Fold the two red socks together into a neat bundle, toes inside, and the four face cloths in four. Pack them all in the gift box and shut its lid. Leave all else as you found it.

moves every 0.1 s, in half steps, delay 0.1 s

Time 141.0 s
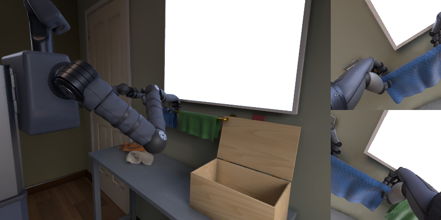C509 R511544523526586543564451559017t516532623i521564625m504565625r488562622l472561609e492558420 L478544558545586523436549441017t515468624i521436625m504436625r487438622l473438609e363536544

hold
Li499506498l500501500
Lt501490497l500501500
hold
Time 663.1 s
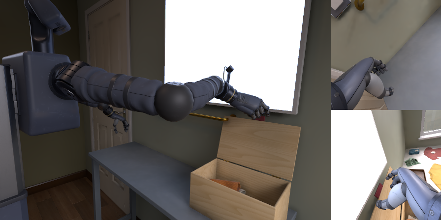C509 R593533438555562557572500430047t515504625i515589625m506543575r490540566l478539560e506514361 L424591571505600503412506454051t514486624i521420626m504420626r488419621l472417609e325516549

hold
hold
hold
hold
Re499510502
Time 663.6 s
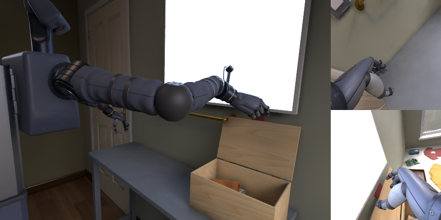C509 R593533438555562557572500430047t515504625i515589625m506543575r490540566l478539560e506514361 L424591571506600503412506454051t514486624i521420626m504420626r488419621l472417609e325516549

Re498526506
Re499534510
Re497542512
Re495548515
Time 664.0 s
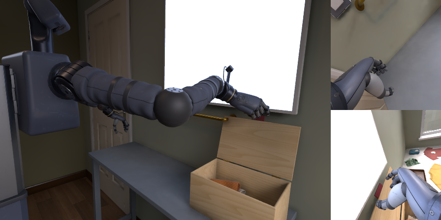C509 R593533438555562557572500430047t515504625i515589625m506543575r490540566l478539560e506518362 L424591571506600503412506454051t514486624i521420626m504420626r488419621l472417609e325516549

Re494550519
Re493558525
Re493560531
Re491560537
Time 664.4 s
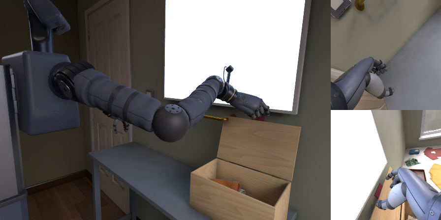C509 R593532438555562557572500430047t515504625i515589625m506543575r490540566l478539560e504530366 L424591571506600503412506454051t514486624i521420626m504420626r488419621l472417609e325516549

Re489560545
Re487560550
Re488544540
hold
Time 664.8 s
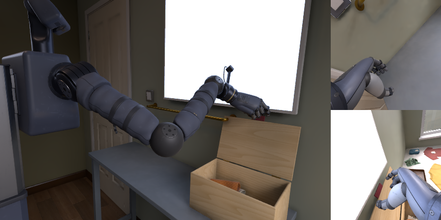C509 R593533438554562557572501430047t515504625i515589625m506543575r490540566l478539560e502543375 L424591571506600503412506454051t514486624i521420626m504420626r488419621l472417609e325516549

hold
hold
R502502501
R503504503t500501500i500499500
